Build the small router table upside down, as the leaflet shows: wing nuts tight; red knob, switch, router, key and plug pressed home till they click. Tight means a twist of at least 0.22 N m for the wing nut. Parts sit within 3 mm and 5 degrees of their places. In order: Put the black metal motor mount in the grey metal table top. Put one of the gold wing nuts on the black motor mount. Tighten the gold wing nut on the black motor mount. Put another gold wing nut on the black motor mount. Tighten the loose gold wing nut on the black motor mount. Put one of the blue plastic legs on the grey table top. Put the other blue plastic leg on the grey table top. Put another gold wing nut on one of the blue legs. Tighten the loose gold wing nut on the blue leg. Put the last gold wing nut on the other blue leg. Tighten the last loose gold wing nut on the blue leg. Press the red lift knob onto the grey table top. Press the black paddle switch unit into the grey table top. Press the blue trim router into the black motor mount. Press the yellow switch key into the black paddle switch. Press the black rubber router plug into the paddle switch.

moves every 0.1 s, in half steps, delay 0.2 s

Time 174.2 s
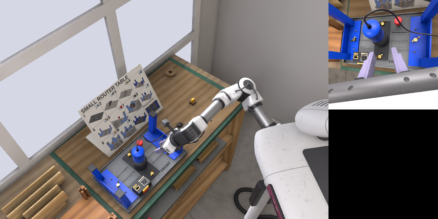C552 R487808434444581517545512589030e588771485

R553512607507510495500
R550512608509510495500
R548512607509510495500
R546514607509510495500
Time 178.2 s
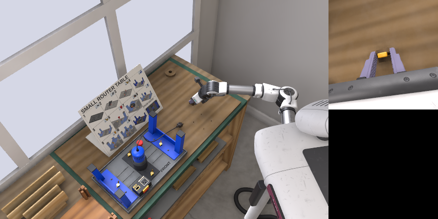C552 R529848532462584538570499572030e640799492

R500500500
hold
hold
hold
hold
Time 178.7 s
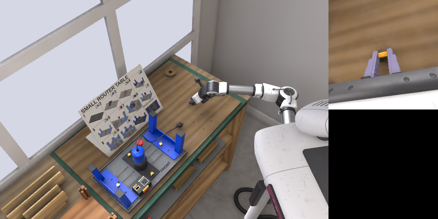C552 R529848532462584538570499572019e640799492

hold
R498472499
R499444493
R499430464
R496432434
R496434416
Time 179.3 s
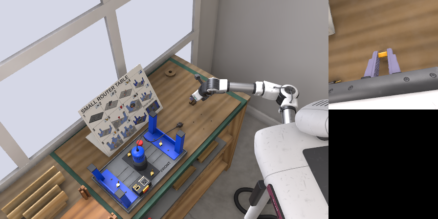C552 R529841531462584538570499572019e640796492

R498436408
R497438405
R495440404499498502500
R491444403
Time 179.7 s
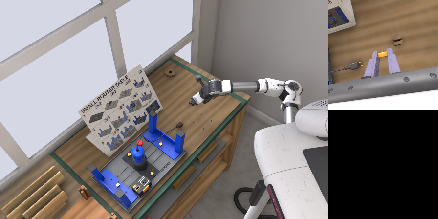C552 R528826513462584539570499571019e640787492

R490448402
R482454398
R474460397
R466468395500498500500
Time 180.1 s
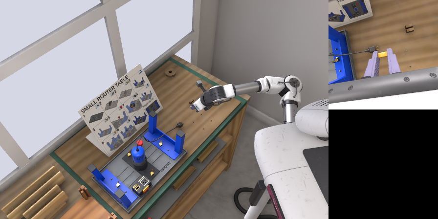C552 R526814492461583539570500572019e637778491

R459476396
R454486398
R448492400498498499500
R443498402e396476481
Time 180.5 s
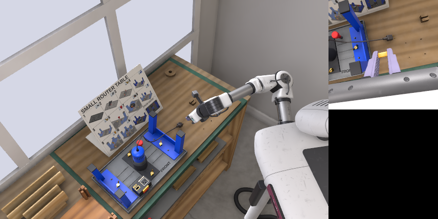C552 R517808467460583539569499572019e618767489

R439504404500498500500e384502482
R436512407e379520480
R435516409e386514470
R433518412
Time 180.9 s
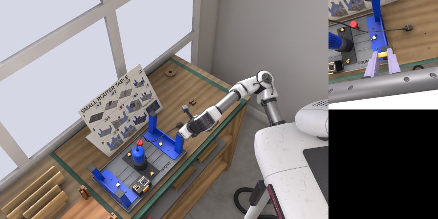C552 R506808449460584538568499573019e600764486

R431520413
R428522414
R428524414
R429524417499498502500
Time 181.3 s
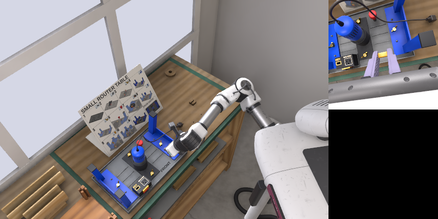C552 R492813430461583538568499573019e576765477

R428526419
R425528420
R424528423500498500500
R422530431
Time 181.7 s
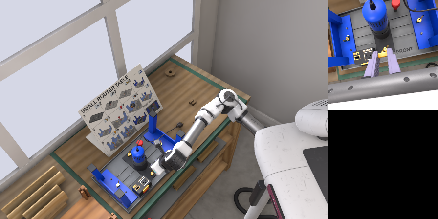C552 R476818412460583538568499573019e557767463

R423534443
R439542466
R460548487
R480540499
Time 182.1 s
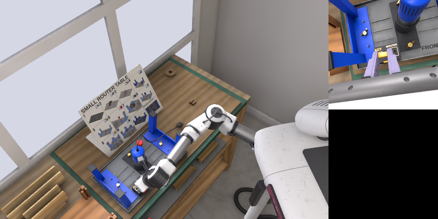C552 R460825398460583538568498574019e543772446

R494530504
R499516502
hold
hold
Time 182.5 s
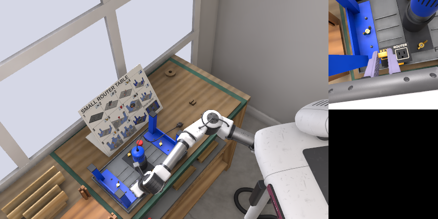C552 R456833398460583538567499574019e540777442

hold
R502506501500498500500
R504512500
R504514500
R501512498
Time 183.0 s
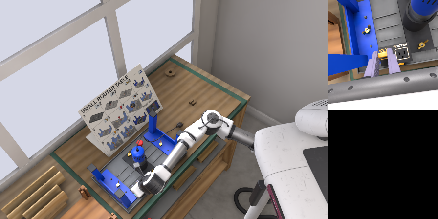C552 R456834398459583538567499575019e540778443

R500508500
hold
hold
hold
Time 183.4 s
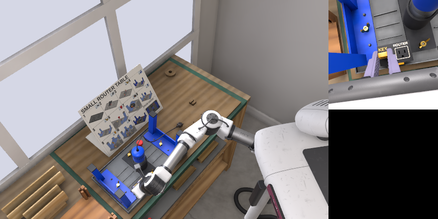C552 R457836398459583537566499575019e540779443

R500506500
R499512502
R499516502
R498516504
R498518504
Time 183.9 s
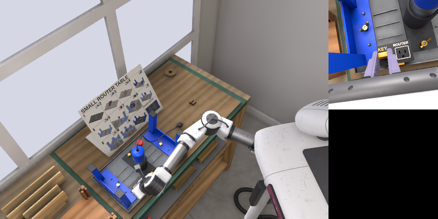C552 R457838398459583537566499575019e540779443

R497520505
R497524507
R497528507
R496530509
hold
R496532509
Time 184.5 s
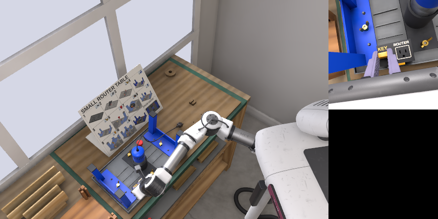C552 R457838397458583538566499575019e539780443

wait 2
R497520505
R500510504
R501504503
R501498503
R501496503
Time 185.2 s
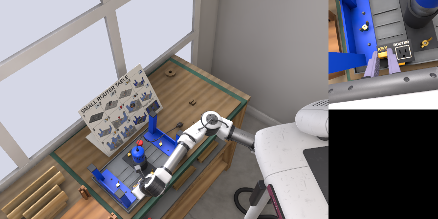C552 R457838397459583537566499575019e540780443

hold
hold
R502496501500500500515
hold
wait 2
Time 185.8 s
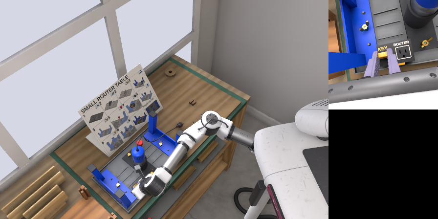C552 R457838397459583537566499575019e540780443

hold
R500500500
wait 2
R504472495
R509442495500498500500
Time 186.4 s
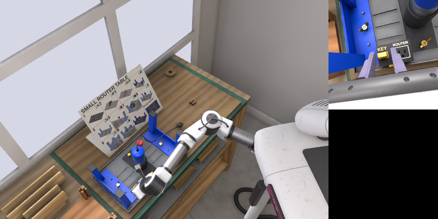C552 R457838398459583537566499575034e540780443

R514424511494490499500
R522422533487480498511
R529426554485472499500
R534430563485468504500e572492595
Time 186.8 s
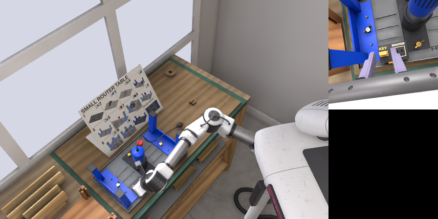C552 R459825399458584533562501578034e545773450

R541436566488466506500
R549444570494464508500
R557450572504464511500
R562454574514466509500
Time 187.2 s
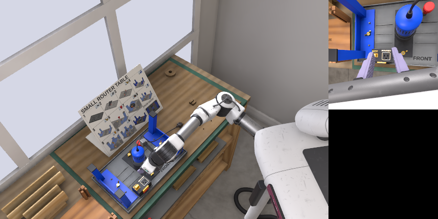C552 R466812410451586515545510589045e557772465

R566460574522470500500
R571464574529470494500
R573470575531470491500
R574476578532470489500
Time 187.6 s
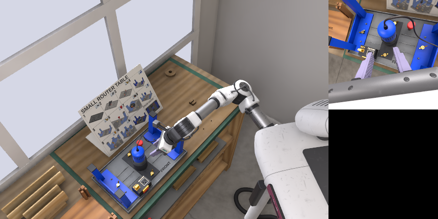C552 R479802426444582509521504598045e578770480

R572486581534470490500
R569496587535470488500
R560512591534470485500
R548528594532470484500
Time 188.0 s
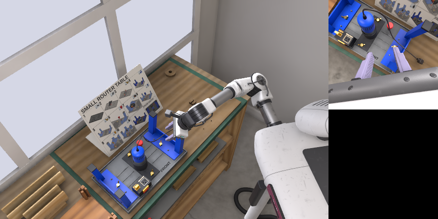C552 R497796445447583517494476597045e601767488

R535546592531472482500e555526515
R525560587526472477500
R515572580518472467500
R507580572508472455500
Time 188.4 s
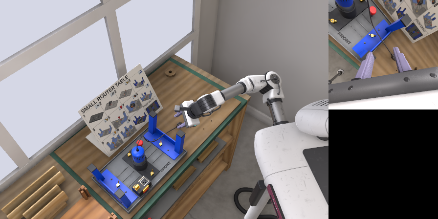C552 R507804465453584526470457585045e613772491

R502584565499472451500
R502582561493474450500
R502580556488476452500
R503576550486478455500
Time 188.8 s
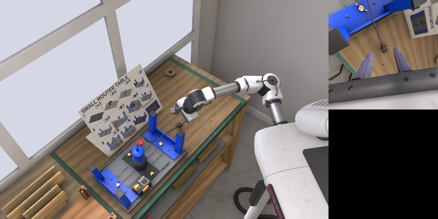C552 R508819478473594522444466575045e610774491

R502570541486482464500
R502560528490488475500
R502546514495494487500
R500530504
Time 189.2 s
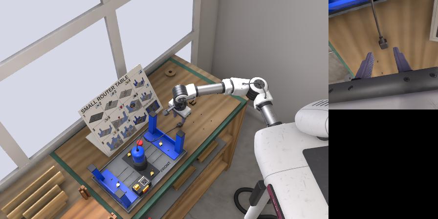C552 R509835489502599511426494567045e597780490

R502514501500500500500
hold
hold
hold
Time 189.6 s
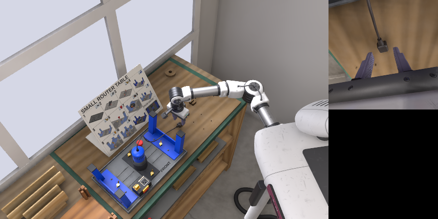C552 R509842491508599508423501564045e595783490

R499514502498496504500
R501532503497492507500
R501540503497492507500
R502536501
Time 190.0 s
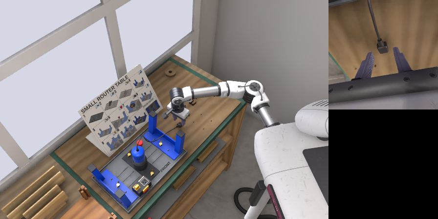C552 R509844491506600507422500563045e595784490

R502526501
R499516502
R499508502
hold
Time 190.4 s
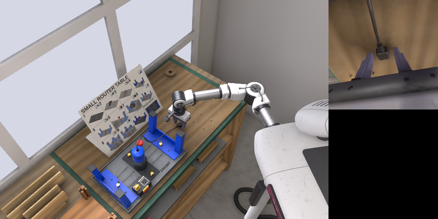C552 R510851492503600506421499561045e598789492

hold
R500500500500500500460
R500502500500500500460
R500502500500500500460
R501500498500500500462
hold
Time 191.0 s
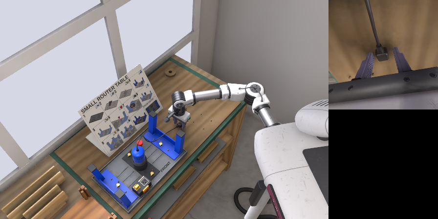C552 R509852492503600506421499561038e598789492

hold
hold
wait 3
R499472497
R495442491499502502500
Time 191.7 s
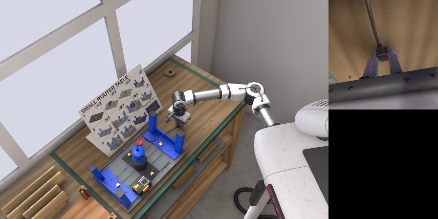C552 R510852491503600506421499561023e598789492

R483424472498510508500
R472420453498516513500e492472494
R465420439498520517500
R461424433498522519500
